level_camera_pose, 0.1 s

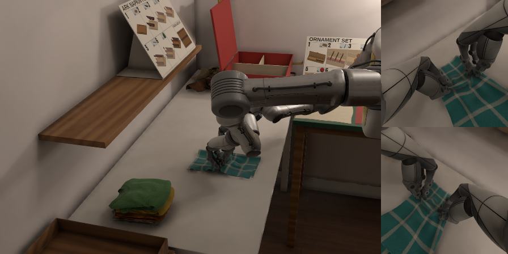R 118 849 1479, -6 98 -18, -99 -4 14, 0, tips 17 42 136, 27 56 136, 10 58 136, -11 52 132. L 80 850 1398, 5 98 18, 90 4 -44, 0, tips 17 -40 135, 25 -54 136, 9 -57 135, -11 -52 131. Base. Camera 888, -2 45 89, 100 4 0
R530712620494598482401496514000t500500500i500500500m500500500r500500500 L520712600505598518590504456000t500500500i500500500m500500500r500500500 B500500500

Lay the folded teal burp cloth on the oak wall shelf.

R530706620494598482401496514000t507547475i491473487m496486492r500499500 L520706599505598518590504456000t505458477i493525487m496513493
